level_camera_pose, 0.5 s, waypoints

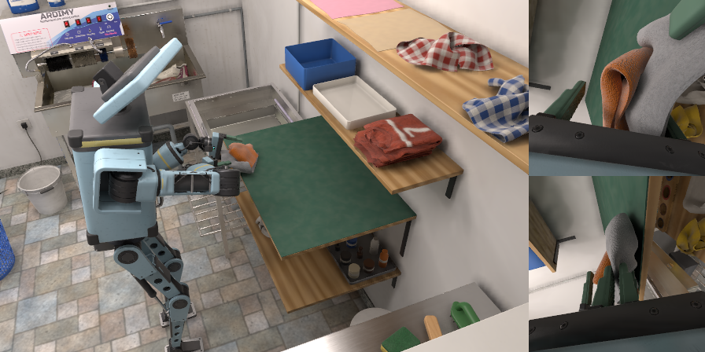R -218 1146 1475, 74 24 63, -17 97 -17, 9. L -181 1141 1577, 95 30 5, -29 94 -19, 88. Base. Camera 2092, -3 64 77, 100 5 0
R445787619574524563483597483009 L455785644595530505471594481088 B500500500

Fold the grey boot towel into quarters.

R445791618573526563481596482007 L455786644595530505471594481085
